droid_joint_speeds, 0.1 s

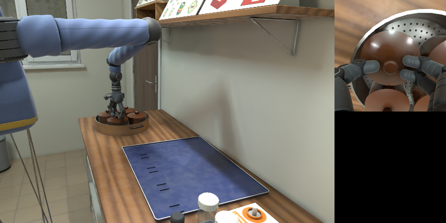R joints 95 6 -113 96 -68 3 93, 691 129 97, 0 0 -100, 7 100 0, 41, tips 0 -32 158, 15 33 159, -15 31 160. Torso joints 795. Base. Camera -81 -1188 599, 64 71 -29, 74 -67 2

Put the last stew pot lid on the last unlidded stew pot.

[0.00, 0.00, 0.00, 0.00, 0.00, 0.00, 0.00, 0.75, 0.000, 0.032, -0.005, 0.000, -0.049, -0.011, 0.000, -0.032, -0.010, 0.000, 0.000, 0.000, 0.00]
